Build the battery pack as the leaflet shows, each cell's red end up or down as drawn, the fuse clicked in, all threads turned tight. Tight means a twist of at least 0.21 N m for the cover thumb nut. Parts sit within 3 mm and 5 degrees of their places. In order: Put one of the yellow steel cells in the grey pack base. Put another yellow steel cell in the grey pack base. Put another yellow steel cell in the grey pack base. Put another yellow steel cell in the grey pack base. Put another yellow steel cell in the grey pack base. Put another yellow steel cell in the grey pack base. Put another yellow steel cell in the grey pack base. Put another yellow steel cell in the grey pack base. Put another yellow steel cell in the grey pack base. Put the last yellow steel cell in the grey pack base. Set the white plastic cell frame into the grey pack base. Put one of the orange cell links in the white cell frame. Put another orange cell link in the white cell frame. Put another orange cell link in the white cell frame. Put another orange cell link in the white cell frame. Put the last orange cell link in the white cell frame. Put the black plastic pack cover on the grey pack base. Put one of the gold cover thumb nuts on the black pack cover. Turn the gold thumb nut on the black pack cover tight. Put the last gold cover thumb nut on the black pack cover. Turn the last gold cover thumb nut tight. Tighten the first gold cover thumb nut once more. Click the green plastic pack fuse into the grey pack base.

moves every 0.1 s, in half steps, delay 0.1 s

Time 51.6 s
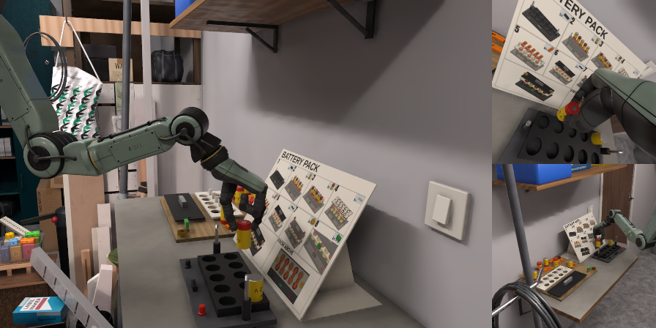C512 R500583467500600501600500510016t520531649i521578650m508554576r486552568e388545478

R505506395t501510498i501490498
R505518415m500500499
R502538450497500500500t500510498r500501499
R498540481
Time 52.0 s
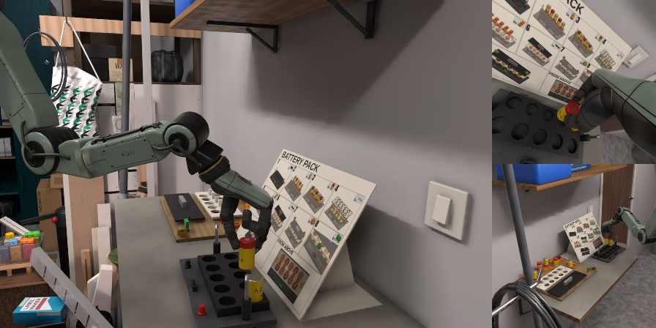C512 R501585445500600501599500511015t520532649i521578650m508553577r486551568e393541469

hold
R500502503t501508498i501492498
Rt501507498
Ri501493498
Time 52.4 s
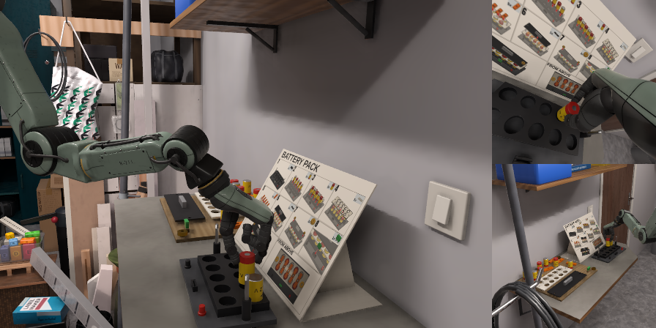C512 R501590443500600500599500511015t519532649i520579650m508553576r486552568e393541468

hold
Rt501510498i501491498
Rt501512497i502488497
Rt501514497i502487496
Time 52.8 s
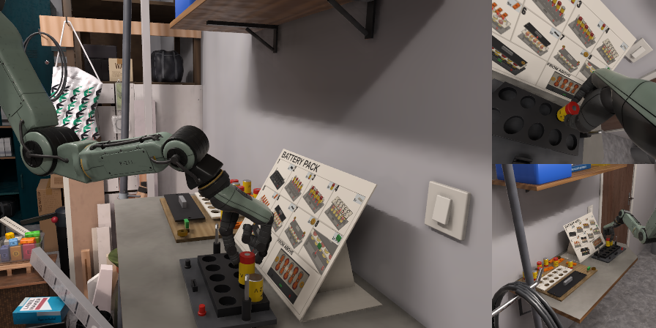C512 R501590443500600500599500511015t520532648i520578650m509553576r486552568e393541468

R500500500502500499500
R502506499i502487497m500501500
R502510499502500499500i502487497
R502508499t502515497i502486497
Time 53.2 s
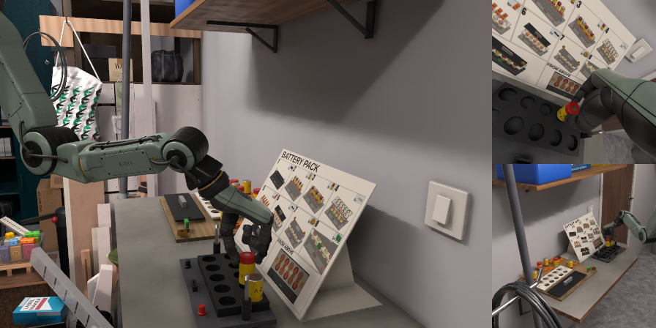C512 R501591443500600501599500511015t519532648i520578650m508554576r486552568e393541468

R500506500t502513497i502486496
R500504500t502512497i502487496
R498508501t501510498i502489497
R498512501t500509498i501491498
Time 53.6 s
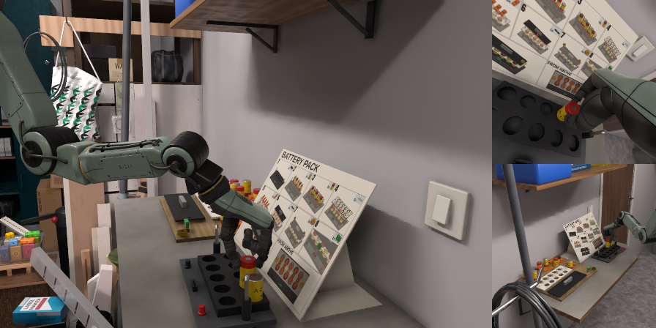C512 R501593443501600501599499511015t520532648i521578650m509554576r486552568e393541468

R500516500
R500516500t501510498i501490498
R500512500
hold
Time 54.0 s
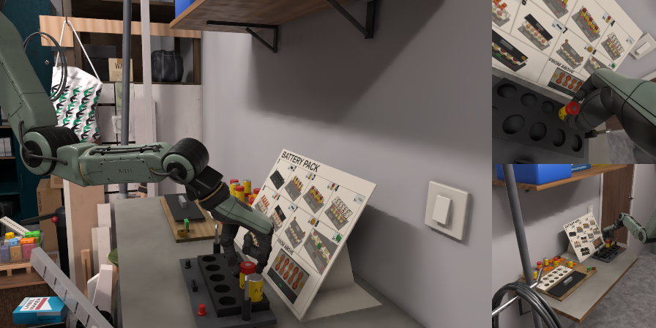C512 R501596443501600501599499511015t519532649i520579650m509554576r486552568e392541468

Rt501508498i501492498
R498500501t501507498
Ri501493498
hold
Rt500510498i501491498
R500500500t500505499i500496499
Rt500499500i500499500
Ri500501500
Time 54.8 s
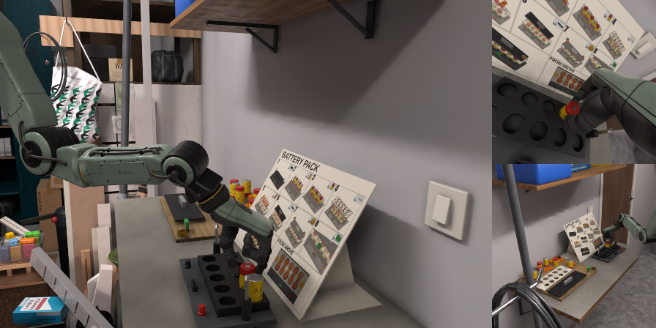C512 R501597443501600501599499511016t520532648i520579650m509554576r486552568e392541468

Rt500499500
Rt500499500i500501500
Rt500499500i500501500
Rt500495500i499505500m500500501r500500501
Rt500494500i499507500m500499506r500498505
Rt500495500m500498509r500497508
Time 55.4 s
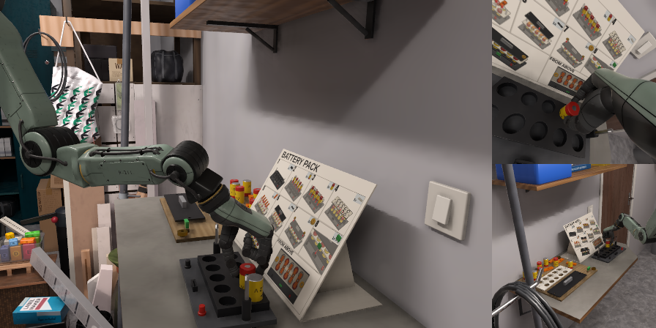C512 R501597443501600501599499511022t519527648i520583650m509554577r486552568e392541468

Rt500499500m499498509r500497508
Rm499500507r500499506
Rm500500503r500500504
R500484503m500500503r500500503
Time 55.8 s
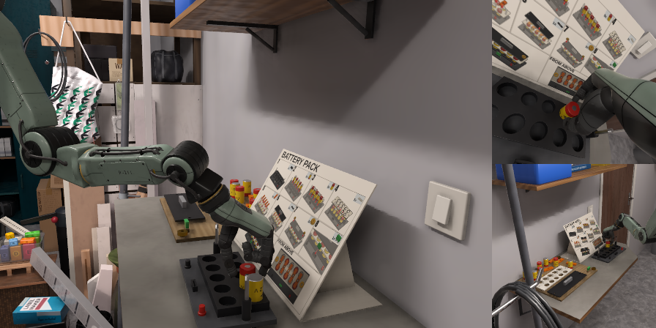C512 R501597443501600501599499511026t519525648i519588650m508552587r486549577e392541468

R499456508m500500502
R495436526
R492434552500502500500
R487450578
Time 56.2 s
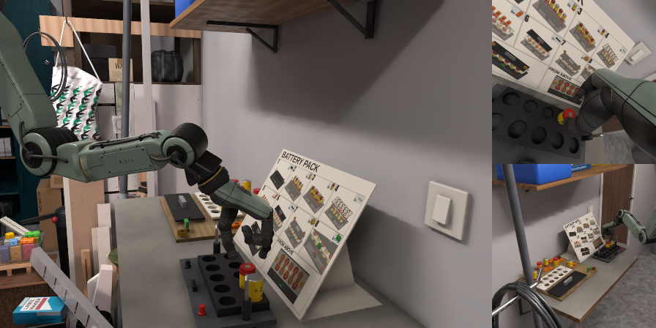C512 R501587447501600501599499510026t519525648i519588650m508552589r486549579e392542469

R485474598500502503500
R484490606500502503500
R485496608500502500500
R483498609500502500500
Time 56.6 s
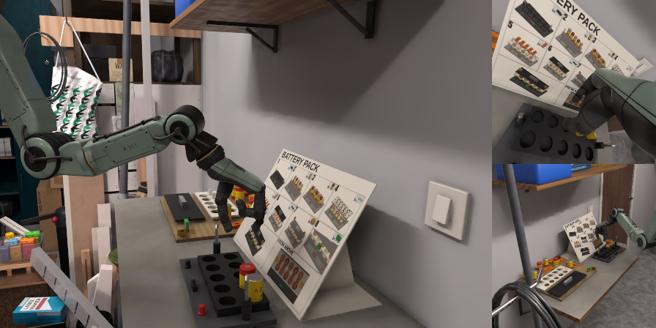C512 R498581468501600500600499508026t519525648i519588650m508552589r486549579e387545478

R482498610501504502500
R483498609
R485498608501502502500
R485498608500502500500
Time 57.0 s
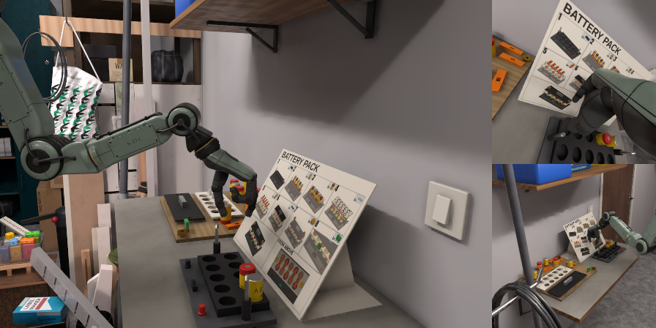C512 R494581492501600500600499506026t519525648i519588650m508552589r486549579e382548487

R483498609500502500500
R483498609501502502500
R483496609501502502500
R483496609500502500500
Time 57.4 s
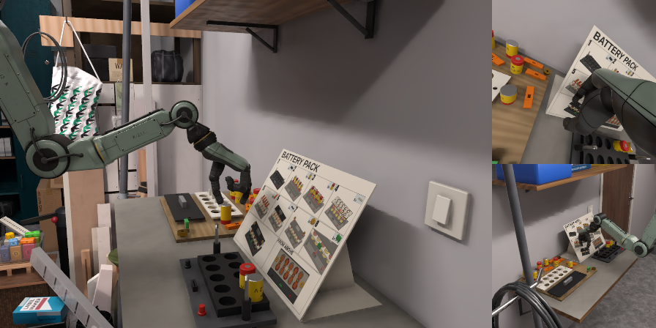C512 R490580516500600500600500504026t519525648i519588650m508552589r486549579e380549495

R485498608502502499500
R485500608502502499500
R485504605501502502500
R486518584501502502500
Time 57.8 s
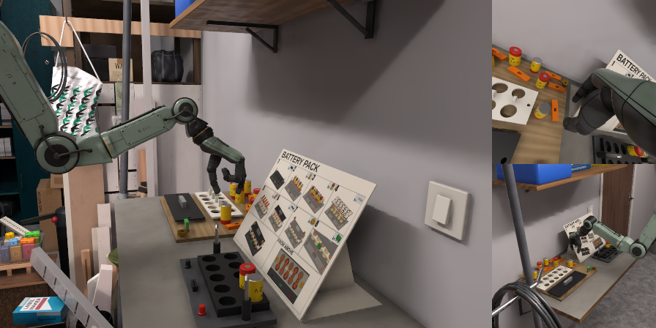C512 R487580540501600500600499502026t519525648i519588650m508552589r486549579e380548503

R492540549500502500500
R496542521
R498520504
hold
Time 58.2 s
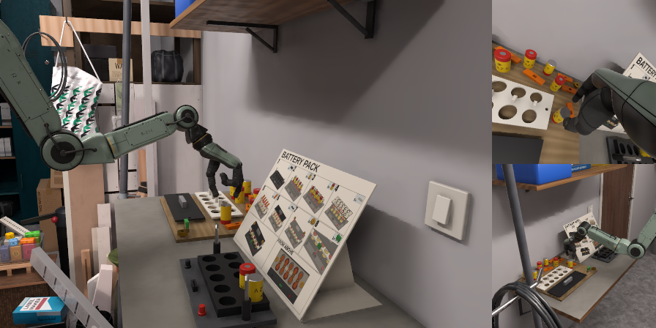C512 R486587550500600500600500501026t519525648i519588650m508552589r486549579e380547507

hold
hold
hold
R502520499
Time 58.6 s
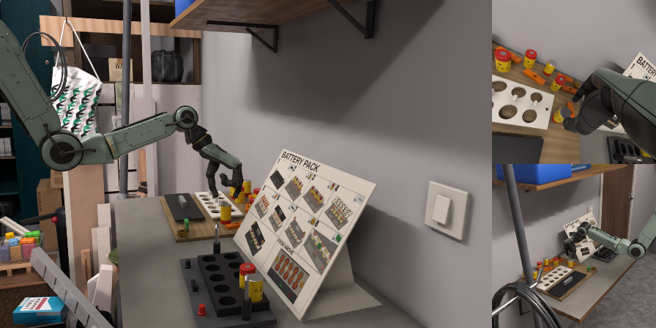C512 R485587550500600500600500501026t519525648i519588650m508552589r486549579e380547507

R500540497
R499544498
R500538500
R500526500
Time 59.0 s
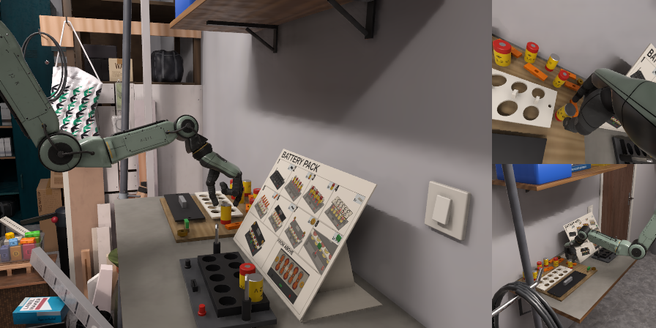C512 R486595550500600500600500501026t519525648i519588650m508552589r486549579e379548507

R500512500
R500504500
hold
hold
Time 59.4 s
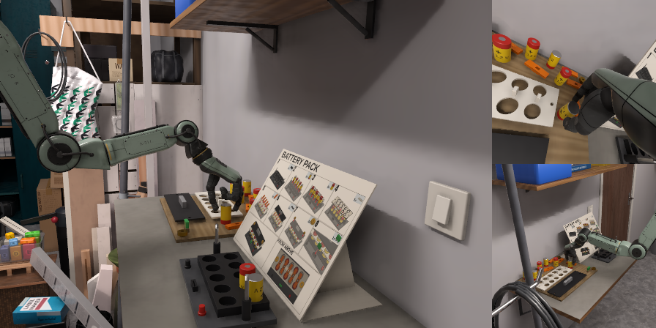C512 R486598550500600500600500501026t519525648i519588650m508552589r486549579e379548506

hold
Rt500503500i500495499
Rt500506500i501493499
Ri501494500
Ri500496500
Rt500503500i500496500
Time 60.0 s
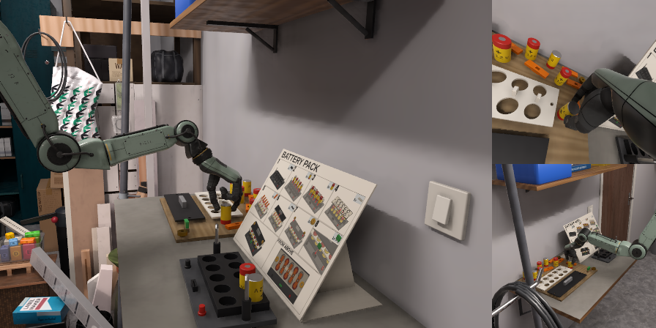C512 R486598550500600500600500501018t520530648i520582650m508552589r486549579e379548506

Rt500503500i500496500
Rt500503500i499500500
Rt500504499i501495499
Rt501513497i502485496m500500497r500500497
Rt502521494i504477493m500500496
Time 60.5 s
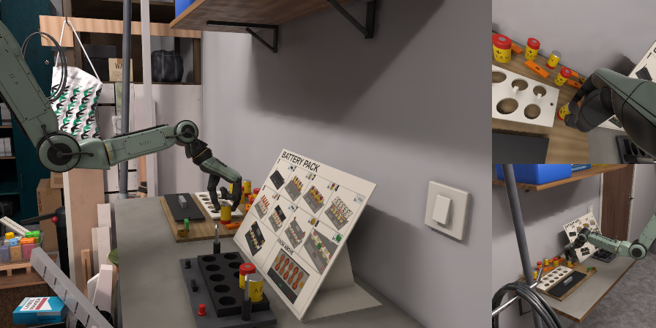C512 R486597550500600500600500501015t520532648i520581650m508552589r486549579e379548506

R501486494t502520494r500500496
R502462486i503480494m500500496r500500497
R505450464t502519495i503481494m500500496r500500497
R507458431t501517496i502482495m500500496r500500497
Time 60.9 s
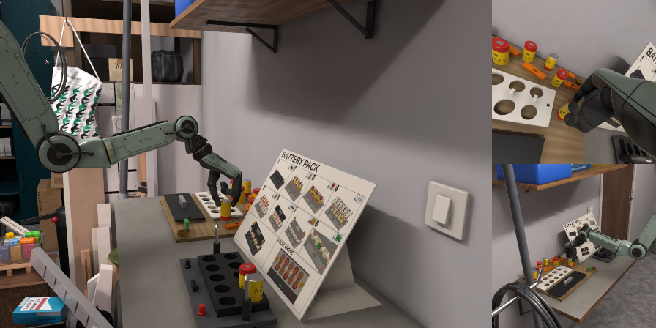C512 R486592547501600500600499501013t520533648i521579650m508552584r486549575e379548506

R512472407500498500500i502483495m500500496r500501497
R514480401t502516496i502484496m500500496r500501497
R513484399t502515496i502485496r500501497
R514484401t502514497i502486497m500501497r500501497
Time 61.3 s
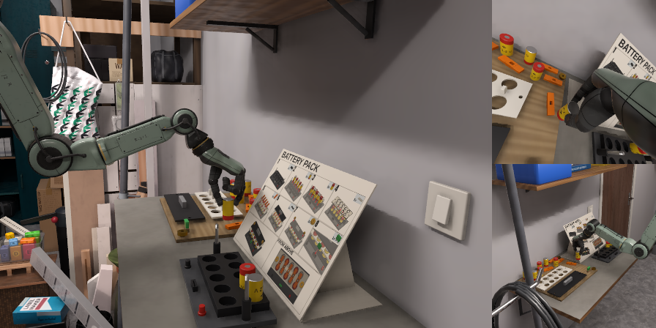C512 R489586527501600500600499502014t519533648i520579650m508552579r486550571e378549500

R512484402t502512497i502487497r500501497
R511484400498498501500i502488497m500501498r500501498
R513484399t501510498i501489497m500501499r500501499
R513482399t501509498i501490497r500501499
